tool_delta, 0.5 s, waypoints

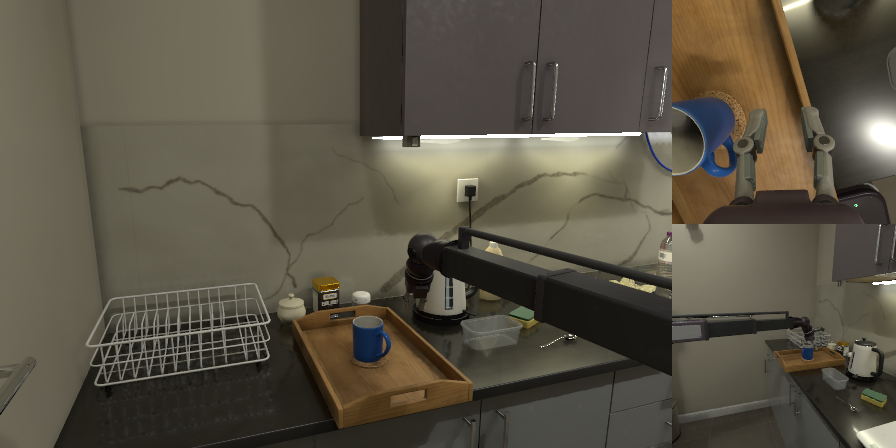R 196 441 1088, -3 90 43, 100 1 4, 28. Camera 582, 0 20 98, 100 1 0

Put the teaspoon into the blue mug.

R524681512473499554500
